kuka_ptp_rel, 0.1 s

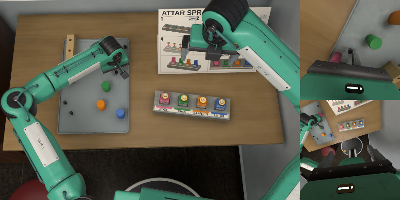R joints 143 15 -98 69 -42 112 -120, 490 -45 561, 0 1 -100, 0 -100 -1, 110. L joints 94 43 -103 90 93 -80 -106, 644 263 40, -1 0 -100, -47 88 0, 13. Torso joints 523. Base. Camera 101 60 1344, 32 3 -95, 11 -99 0

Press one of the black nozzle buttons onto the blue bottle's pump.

R: PTP_REL {A1 -0.03, A2 0.02, A3 -0.01, A4 0.06, A5 -0.01, A6 -0.04, A7 0.01}
L: PTP_REL {A1 1.21, A2 -1.42, A3 0.78, A4 0.97, A5 0.92, A6 -1.29, A7 0.07}
L: GRIP(0.0)
